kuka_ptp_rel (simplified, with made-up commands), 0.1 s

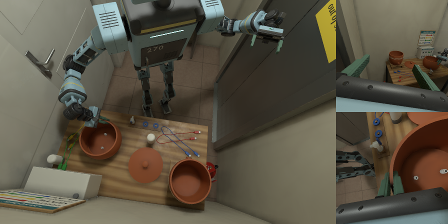R joints -4 48 23 107 -96 91 -59, 323 -432 120, 16 54 -83, 87 -47 -14, 8. L joints -1 48 60 121 122 -70 135, 343 433 484, 72 -69 -7, -69 -70 -19, 110. Torso joints 490. Base. Camera 725 -266 1103, -32 19 -93, 34 94 7

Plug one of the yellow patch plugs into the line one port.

R: PTP_REL {A1 -2.31, A2 -1.37, A3 1.38, A4 2.45, A5 -0.57, A6 0.10, A7 0.47}
R: GRIP(0.0)
L: PTP_REL {A1 -0.08, A2 -0.10, A3 -0.11, A4 -0.05, A5 -0.07, A6 -0.04, A7 -0.10}
